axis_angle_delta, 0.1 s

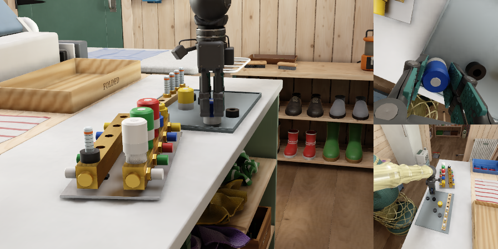R 599 -7 49, -1 0 -100, 5 -100 0, 37. Camera 471 1144 350, 15 -95 -28, -99 -15 -2

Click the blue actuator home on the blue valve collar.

position: 0.5 1.0 2.6; rotation: -0.63 -0.77 0.05 0.1; gripper: 0.0
